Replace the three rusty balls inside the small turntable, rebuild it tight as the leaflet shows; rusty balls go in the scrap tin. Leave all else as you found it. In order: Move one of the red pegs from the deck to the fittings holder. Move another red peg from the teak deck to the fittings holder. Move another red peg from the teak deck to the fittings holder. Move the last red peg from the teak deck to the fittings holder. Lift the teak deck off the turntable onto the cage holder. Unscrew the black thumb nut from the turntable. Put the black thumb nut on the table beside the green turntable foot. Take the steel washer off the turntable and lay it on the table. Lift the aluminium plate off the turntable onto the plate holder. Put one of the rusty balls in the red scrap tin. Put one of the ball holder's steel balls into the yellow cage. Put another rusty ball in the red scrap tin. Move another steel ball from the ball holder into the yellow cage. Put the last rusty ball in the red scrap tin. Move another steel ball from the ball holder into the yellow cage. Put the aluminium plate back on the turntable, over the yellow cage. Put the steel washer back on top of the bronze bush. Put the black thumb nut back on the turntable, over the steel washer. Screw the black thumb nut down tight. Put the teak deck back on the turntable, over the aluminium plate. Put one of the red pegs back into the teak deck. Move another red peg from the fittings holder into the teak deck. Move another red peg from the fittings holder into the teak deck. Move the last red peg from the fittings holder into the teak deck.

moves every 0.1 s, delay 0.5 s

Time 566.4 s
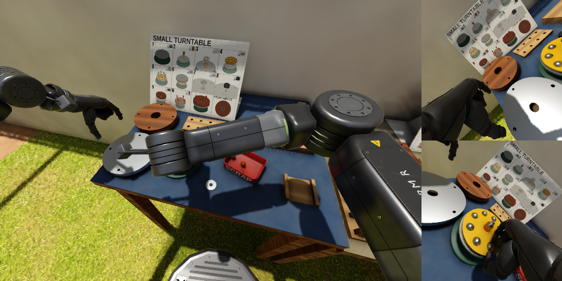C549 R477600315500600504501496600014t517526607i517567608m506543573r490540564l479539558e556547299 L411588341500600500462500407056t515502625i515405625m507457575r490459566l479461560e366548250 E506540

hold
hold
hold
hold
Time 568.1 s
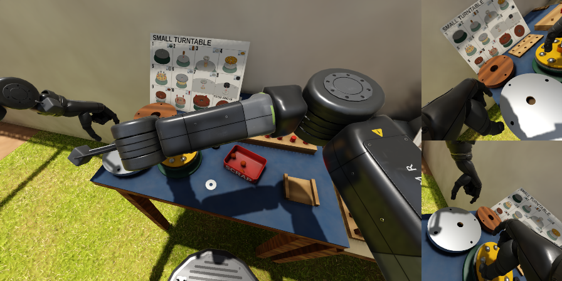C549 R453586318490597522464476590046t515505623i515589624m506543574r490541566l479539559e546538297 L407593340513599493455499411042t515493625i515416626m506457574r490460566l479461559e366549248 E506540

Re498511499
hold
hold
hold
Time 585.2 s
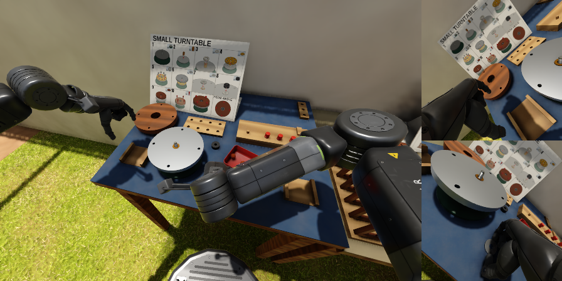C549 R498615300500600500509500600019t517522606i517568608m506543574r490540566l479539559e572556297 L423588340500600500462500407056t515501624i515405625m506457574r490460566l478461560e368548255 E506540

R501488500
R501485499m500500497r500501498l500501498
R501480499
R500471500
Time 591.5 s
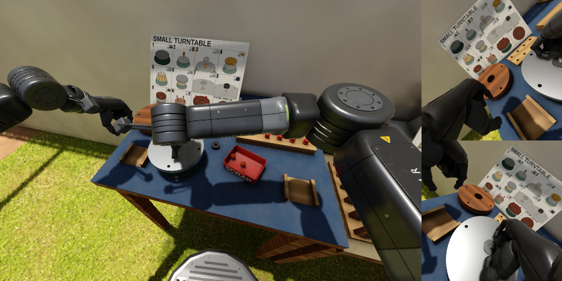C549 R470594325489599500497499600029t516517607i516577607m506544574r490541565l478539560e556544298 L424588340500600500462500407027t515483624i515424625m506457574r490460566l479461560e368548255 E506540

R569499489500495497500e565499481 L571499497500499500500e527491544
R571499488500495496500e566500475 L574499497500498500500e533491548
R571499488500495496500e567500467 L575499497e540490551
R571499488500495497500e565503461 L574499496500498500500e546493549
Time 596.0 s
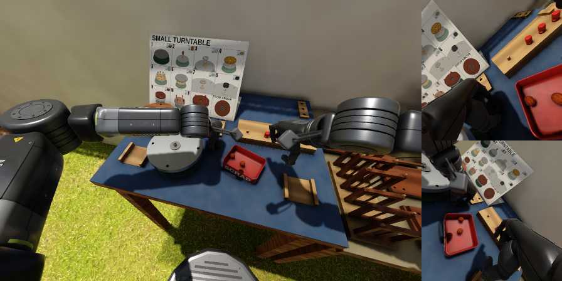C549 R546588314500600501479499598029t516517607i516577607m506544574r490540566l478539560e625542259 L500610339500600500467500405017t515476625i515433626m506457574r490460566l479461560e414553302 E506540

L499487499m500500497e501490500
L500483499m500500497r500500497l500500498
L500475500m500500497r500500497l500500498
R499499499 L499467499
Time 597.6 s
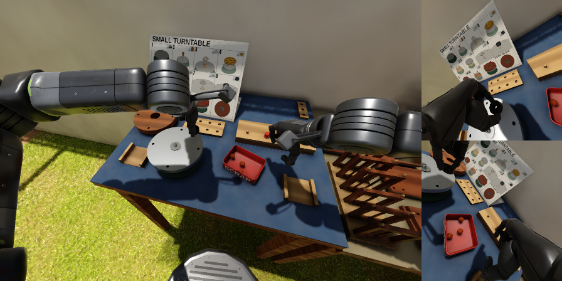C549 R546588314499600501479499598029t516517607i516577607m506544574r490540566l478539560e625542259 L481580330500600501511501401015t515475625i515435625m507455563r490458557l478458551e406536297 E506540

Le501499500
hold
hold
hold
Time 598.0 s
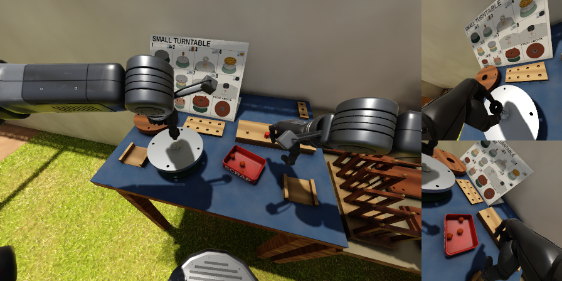C549 R546588314500600501479499598029t516517607i516577607m506544574r490540566l478539560e625542260 L469578325500600500539500408015t515475625i515435625m507455563r490458556l478458551e400530293 E506540

L500499499
hold
L501499499
hold
hold
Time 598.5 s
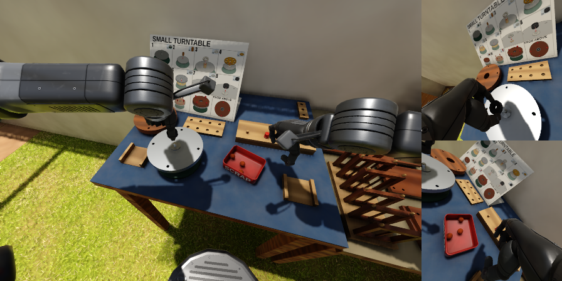C549 R546588314500600501479499598029t516517607i516577607m506544574r490540566l478539560e625542259 L468578325499600500540500408015t515475625i515435625m507455563r490458556l478458551e400529292 E506540

hold
L499504499
L499510500
L498515500
L499516500
L499514499
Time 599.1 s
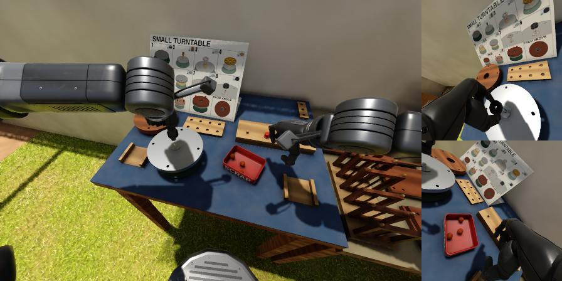C549 R546588314500600501479499598029t516517607i516577607m506544574r490540566l478539560e625542260 L469578325499600500540500408015t515475625i515435625m507455563r490458556l478458551e400529292 E506540

L500511498
L500507499
L500505499
L500504499
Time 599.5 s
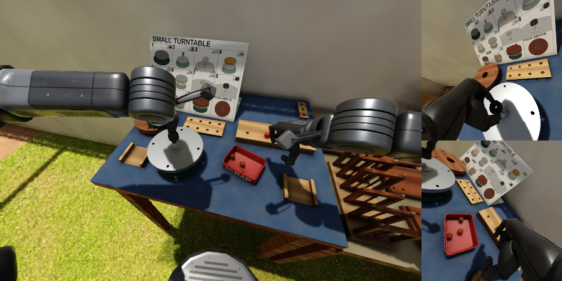C549 R546588314500600501479499598029t516517607i516577607m506544574r490540566l478539560e625542260 L468582325499600500540500408015t515475625i515435625m507455563r490458556l478458551e400531293 E506540

L499504499
L499504499
L499504499
hold
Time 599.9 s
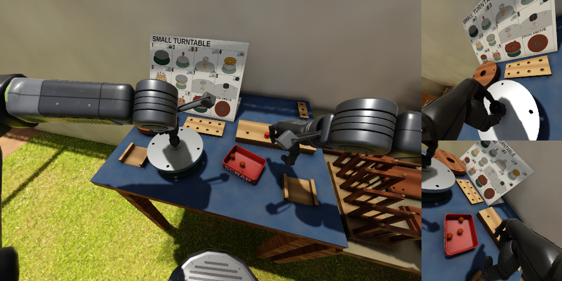C549 R546588314500600501479499598029t516517607i516577607m506544574r490540566l478539560e625542260 L468586325499600500540500408015t515475625i515435625m507455563r490458556l478458551e400533294 E506540

hold
hold
L498502500
L498501500
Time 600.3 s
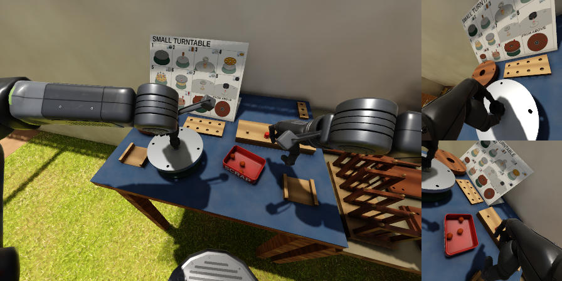C549 R546588314500600501479499598029t516517607i516577607m506544574r490540566l478539560e625542260 L468588325499600500540501408015t515475625i515435625m507455563r490458556l478458551e400534294 E506540

L498501499
L498501498
hold
L500501497
hold
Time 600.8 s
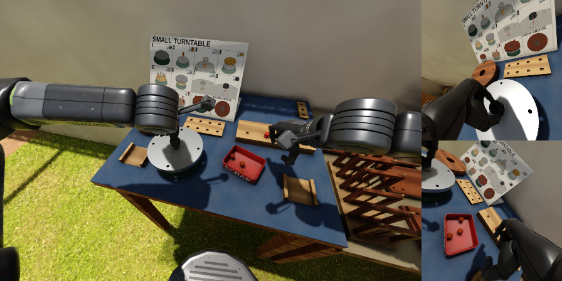C549 R546588315500600501479499598029t516517607i516577607m506544574r490540566l478539560e625542260 L468588325499600500540501408015t515475625i515435625m507455563r490458556l478458551e400534294 E506540

L501502498
L501502500
hold
L499501501
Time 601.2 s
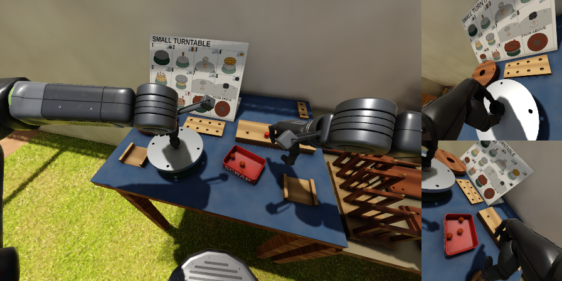C549 R546588315500600501479499598029t516517607i516577607m506544574r490540566l478539560e625542260 L468588325500600500540500408015t516475625i515435625m507455563r490458556l478458551e400534294 E506540

hold
L498501501t502480494i502517495r500499500
L498502499
hold
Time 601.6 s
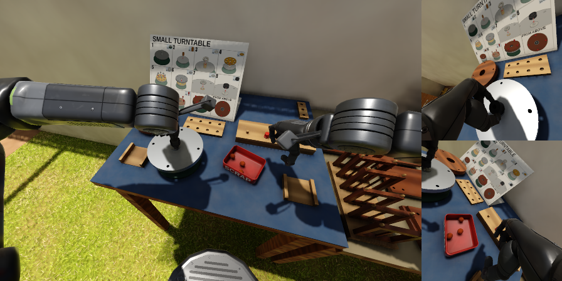C549 R546588314500600501479499598029t516517607i516577607m506544574r490540566l478539560e625542260 L469588325499600500540501408015t515475625i515435625m507455563r490458556l478458551e400534294 E506540

L499503498e501498500
L499503498
hold
Li503519494
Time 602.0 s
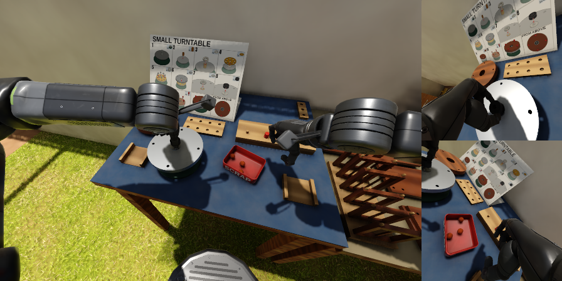C549 R546588315500600501479499598029t516517607i516577607m506544574r490540566l478539560e625542260 L469588325499600500540500408015t515475625i515435625m507455563r490458556l478458551e400534294 E506540

hold
hold
L498502497
L497501497
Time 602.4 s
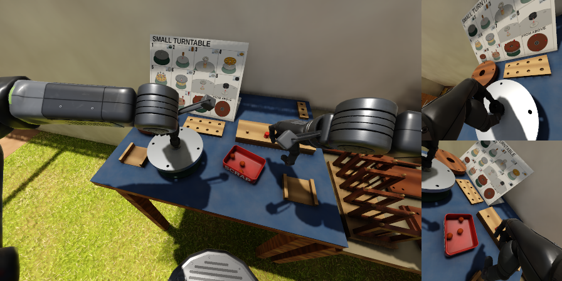C549 R546588315500600501479499598029t516517607i516577607m506544574r490540566l478539560e625542260 L469588325500600501540501408015t516474624i515434626m507455563r490457556l478458551e400533294 E506540

L498501496
L500501496
L502501498
L502502500
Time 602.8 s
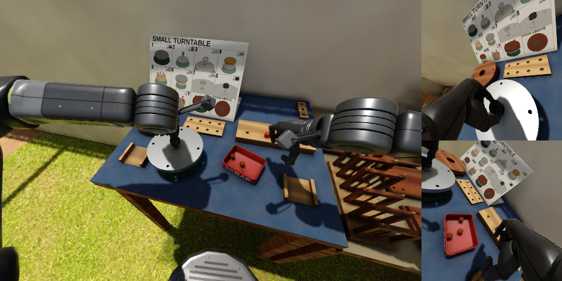C549 R546588314500600501479499598029t516517607i516577607m506544574r490540566l478539560e625542260 L469588325500600501540501408014t516474624i515434626m507455563r490457556l478458551e400533294 E506540

L502502501
L500501502
L499501502
L497501502
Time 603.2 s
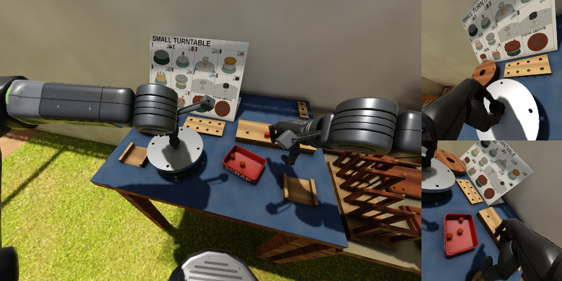C549 R546588314500600501479499598029t516517607i516577607m506544574r490540566l478539560e625542260 L468588324500600501540501408014t516474624i515434626m507455563r490457556l478458551e400533293 E506540

L496502500
L495501498
L496501496t500481495
L497502496
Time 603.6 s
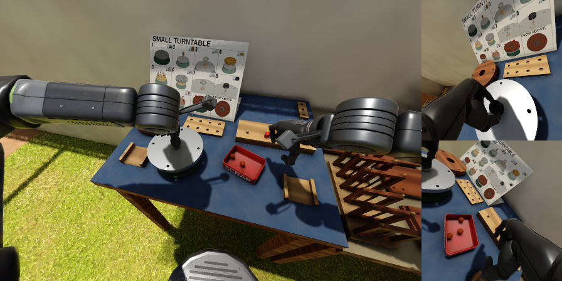C549 R546588314500600501479499598029t516517607i516577607m506544574r490540566l478539560e625542260 L469588325499600500540501408015t516474624i515434626m507455563r490457556l478458551e401533294 E506540

L500503497
L501501499
L502500500
hold
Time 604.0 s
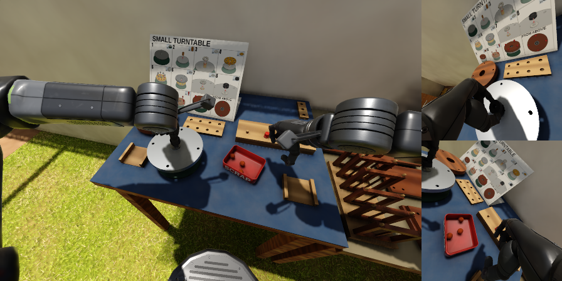C549 R546588314500600501479499598029t516517607i516577607m506544574r490540566l478539560e625542260 L468588325500600500540501408015t516474624i515434625m507455563r490457556l478458551e400534294 E506540

hold
hold
L500501499
L500502499500501499500
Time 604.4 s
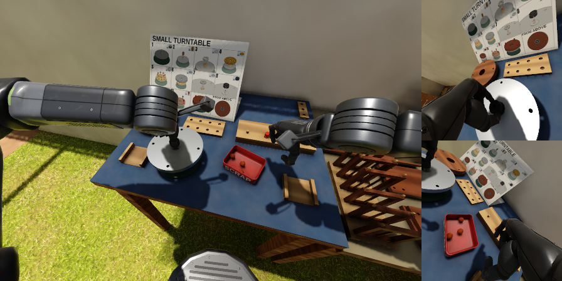C549 R546588314500600501479499598029t516517607i516577607m506544574r490540566l478539560e625542259 L468589325499600500540500408015t515474624i515434626m507455563r490457556l478458551e400534293 E506540

L500502499500508499500
L500500499500517499500
L500499499500530500500
L500499500500540500500e467505475
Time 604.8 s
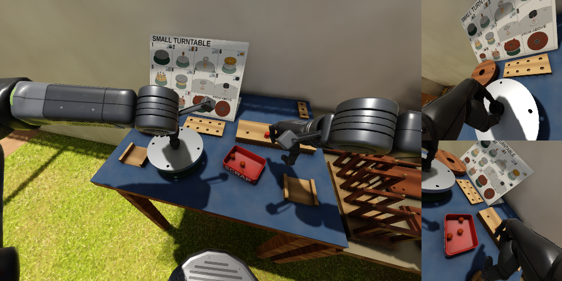C549 R546588314500600501479499598029t516517607i516577607m506544574r490540566l478539560e625542259 L468589325499600500540500408015t515474624i515434626m507455563r490457556l478458551e400534294 E506540

L500499500500549500500
L501499500500554500500
L501499500500555499500
L501499500500553499500
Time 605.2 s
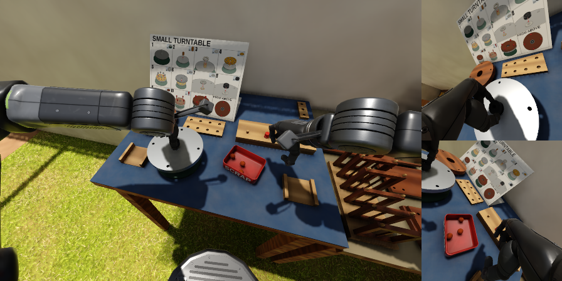C549 R546588314500600501479499598029t516517607i516577607m506544574r490540566l478539560e625542259 L468589325500600500531500405015t514474624i515434626m507455563r490457556l478458551e398535292 E506540

L501499500500550499500e488507487
L501499500500549500500
L501499500500549500500
L502499500500549499500e508517512
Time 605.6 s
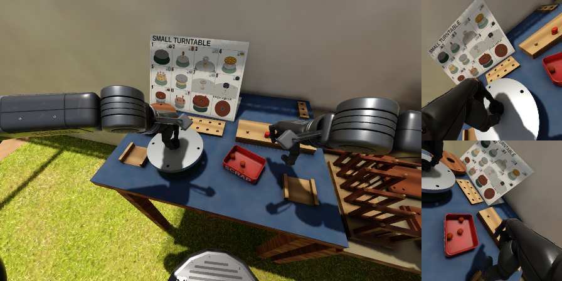C549 R546588314500600501479499598029t516517607i516577607m506544574r490540566l478539560e625542259 L468589325499600500474499404015t514474624i515434626m507455563r490457556l478458551e385538282 E506540

L502499499500550499500
L502500499500553499500
L502499499501556500500
L502499499500558500500
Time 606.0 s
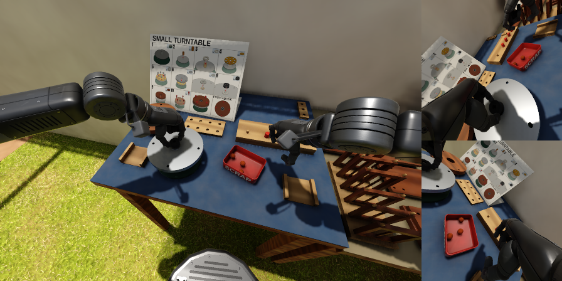C549 R546588314500600501479499598029t516517607i516577607m506544574r490540566l478539560e625542259 L469589326499600499419499441015t515474624i515434626m507455563r490457556l478458551e380541276 E506540

L501499498500555500500e538503531
L501499498500538500500
hold
L500499499
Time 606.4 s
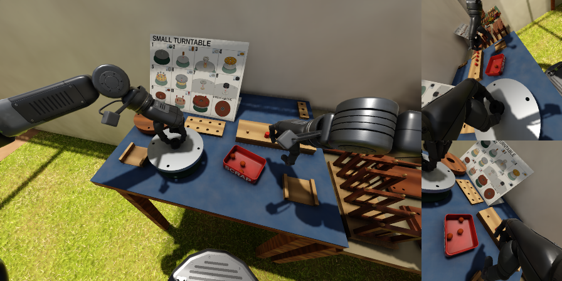C549 R546588314500600501479499598029t516517607i516577607m506544574r490540566l478539560e625542260 L469590326500600500400500501015t516475624i515434625m507455563r490457556l478458551e385547282 E506540

hold
hold
L500499499500499501500t499490498i501510498
L500499499500496501500t499500500i500501500
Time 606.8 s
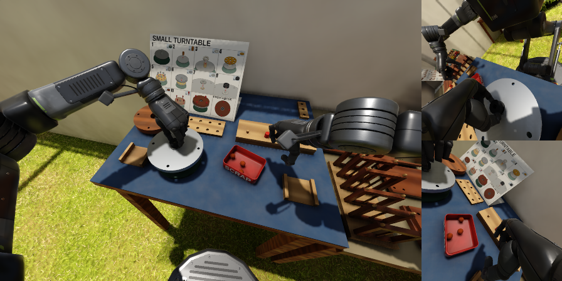C549 R546588314500600501479499598029t516517607i516577607m506544574r490540566l478539560e625542259 L470589325501600500422501563015t517475624i515435625m507455563r490457556l478458551e396549293 E506540

L500499499500489501500t500501500i500499500
L500500499500479500500t500501500i500499500
L499500499500462500500t500501500i500498500
L498500499501448500500t500502500i500497500e465494470
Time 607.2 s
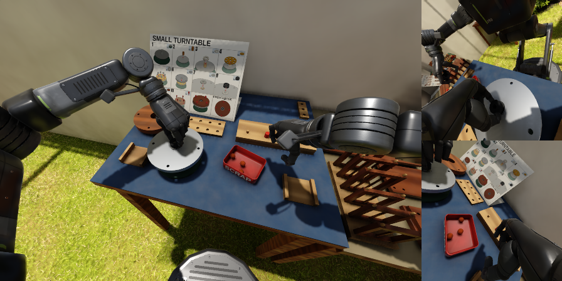C549 R546588314500600501479499598029t516517607i516577607m506544574r490540566l478539560e625542259 L470589325501600500424501565015t517475624i515435625m507455563r490457556l478458551e397549293 E506540

L498499498501442500500t500505500i500493500m500501504r500501502l501502502
L499499498501443500500m500502507r500502506l500501503e471484470
L499499498500447499500t499502500m500502507r500501505l500502506
L500499499500450499500t499499500m500500506
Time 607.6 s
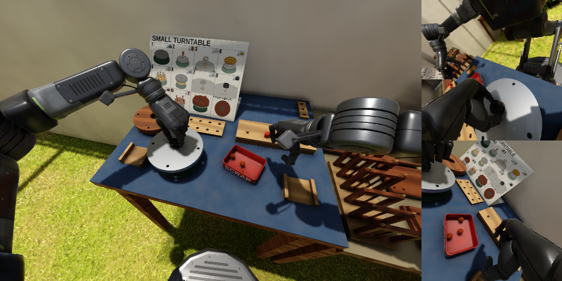C549 R546588314500600501479499598029t516517607i516577607m506544574r490540566l478539560e625542259 L470589325500600500416500555018t516477625i515433626m507455563r490457556l478458551e394549291 E506540

L500499498500452499500m500499504r500500502l500500503
L500499498500452500500r500500502l501500502e500484498
L500499498500452500500i500501500m499500502r500500502
L500498499501451500500r500500502
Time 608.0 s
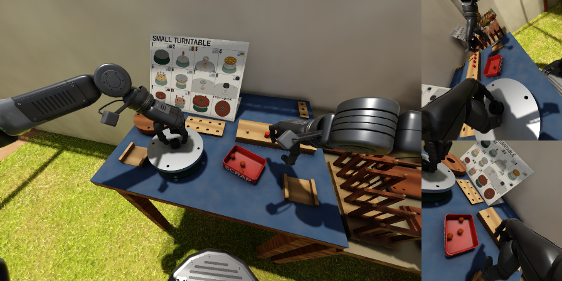C549 R546588314500600501479499598029t516517607i516577607m506544574r490540566l478539560e625542259 L469590325499600500401499488025t516481625i515427626m507457567r490459559l478460553e383546280 E506540

L501500499501448500500m500500501l500500501e524487524
L500499499500443500500
L500499499500440500500r500501501
L500499499500441501500
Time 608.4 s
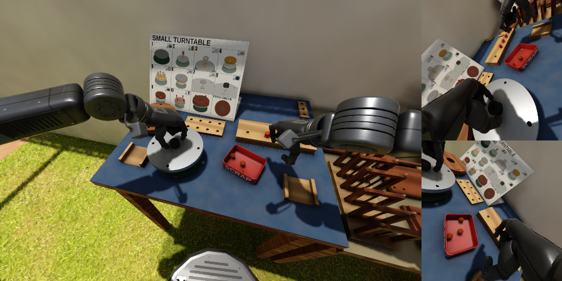C549 R546588314500600501479499598029t516517607i516577607m506544574r490540566l478539560e625542259 L469590325500600499422499438025t515481625i515426626m507457573r490459562l478460558e380541276 E506540

L501499499500459501500r500501501e538492526
hold
L499499498500495501500
hold
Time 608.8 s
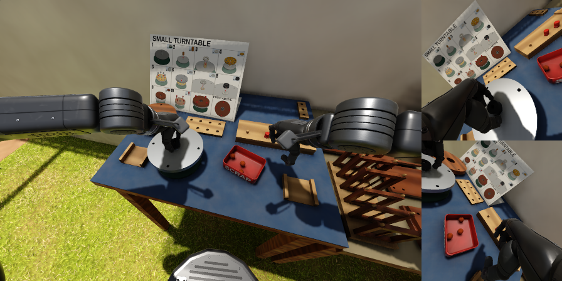C549 R546588314500600501479499598029t516517607i516577607m506544574r490540566l478539560e625542260 L469590325501600500485500401024t515480625i515426626m506457574r490459565l478461559e387536284 E506540

hold
hold
Lt500494500i500507500
hold
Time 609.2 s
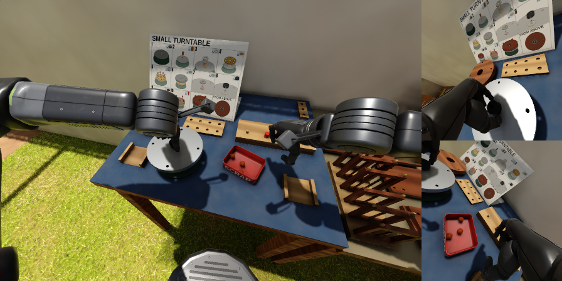C549 R546588314500600500479499598029t516517607i516577607m506544574r490540566l478539560e624542259 L469590325501600500540500408024t515480625i515426626m507457574r490460566l478461559e400533293 E506540

Lt500494500i500508500
Lt500495499i500502499
Lt499495500
Lt500488497i502517496m500500499r500500499l501500499
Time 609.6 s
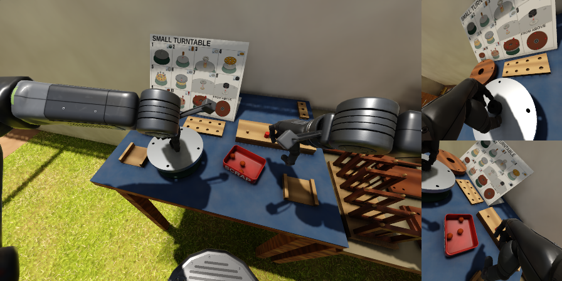C549 R546588314500600501479499598029t516517607i516577607m506544574r490540566l478539560e625542259 L469590325500600500541500409024t515480625i515426626m507457574r490460566l478461559e401533294 E506540

Lt502476492i504529490m500500497r500500497l501500497
Lt504466485i507538483
L499499499500508500500m500500497r500500497l501500497
L499499499500521500500m500500497r500500497l501500498
L499499499499537500500t504467486m500500497l500500498
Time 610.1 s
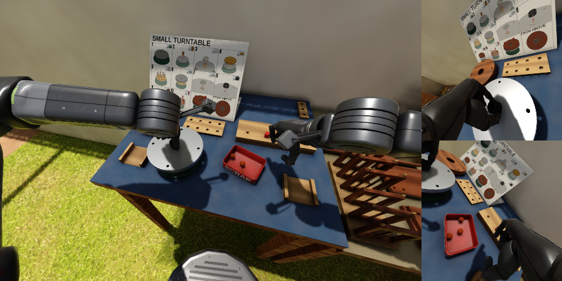C549 R546588314500600501479499598029t516517607i516577607m506544574r490540566l478539560e625542259 L469590325500600500541500409015t515473625i515431626m507457574r490460566l478461559e401533294 E506540

L499499499499550500500m500500497r500500497l500500498e458511469
L499499499500556499500
L499499499500557499500m500500497r500499497l500499498e463507465
L499499499500554499500
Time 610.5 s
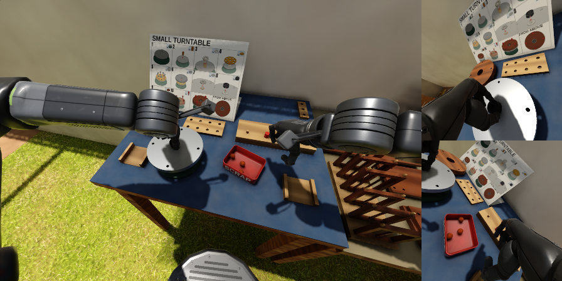C549 R546588314500600501479499598029t516517607i516577607m506544574r490540566l478539560e625542259 L469590325500600500535500406012t515472624i515433626m507457571r490460562l479461556e400533293 E506540

L499499500500551499500t502467486m500500497l500499498
L500499500500548499500
L500499500500547499500t501467486m500499498r500499499l500499499e498506499
L500499500500547499500e504512507
